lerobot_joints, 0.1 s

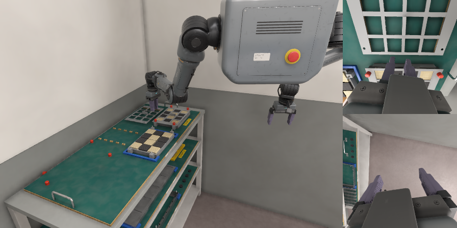R joints 74 51 -120 131 -57 -46 160, 283 -220 101, 20 0 -98, 1 -100 0, 94. L joints 25 12 20 67 26 -95 11, 519 492 81, 0 -1 -100, 86 -51 0, 26. Torso joints 536. Base. Camera -839 279 656, 91 7 -41, 6 -100 -3
{"right_j1.pos": 73.7, "right_j2.pos": 50.8, "right_j3.pos": -119.9, "right_j4.pos": 130.7, "right_j5.pos": -57.1, "right_j6.pos": -45.7, "right_j7.pos": 160.5, "right_grip.pos": 100, "left_j1.pos": 24.8, "left_j2.pos": 11.7, "left_j3.pos": 19.6, "left_j4.pos": 67.3, "left_j5.pos": 25.6, "left_j6.pos": -95.3, "left_j7.pos": 11.4, "left_grip.pos": 28, "t1.pos": 536.1, "forward.pos": 0.0, "left.pos": 0.0, "turn_left.pos": 0.0}

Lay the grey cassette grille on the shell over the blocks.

{"right_j1.pos": 73.7, "right_j2.pos": 50.7, "right_j3.pos": -119.9, "right_j4.pos": 130.7, "right_j5.pos": -57.2, "right_j6.pos": -45.6, "right_j7.pos": 160.5, "right_grip.pos": 100, "left_j1.pos": 33.3, "left_j2.pos": 15.5, "left_j3.pos": 22.2, "left_j4.pos": 53.0, "left_j5.pos": 24.8, "left_j6.pos": -89.4, "left_j7.pos": 13.9, "left_grip.pos": 28, "t1.pos": 536.1, "forward.pos": 0.0, "left.pos": 0.0, "turn_left.pos": 0.0}
